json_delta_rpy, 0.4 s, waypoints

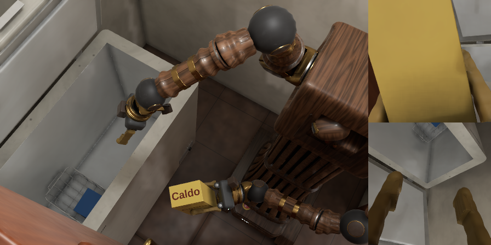R 436 -511 1236, 25 -36 -90, 85 52 3, 67. L 470 -264 1026, 64 -76 10, -77 -64 0, 63. Camera 665 -163 2186, -32 -21 -93, -53 85 -1

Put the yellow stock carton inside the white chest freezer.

{"right": {"position": {"x": 13.5, "y": 110.9, "z": -25.8}, "rotation": {"roll": 8.1, "pitch": 6.0, "yaw": 4.5}, "grip": 0.82}, "left": {"position": {"x": -2.0, "y": -13.5, "z": 2.1}, "rotation": {"roll": 2.9, "pitch": 2.6, "yaw": 0.0}, "grip": 0.59}}
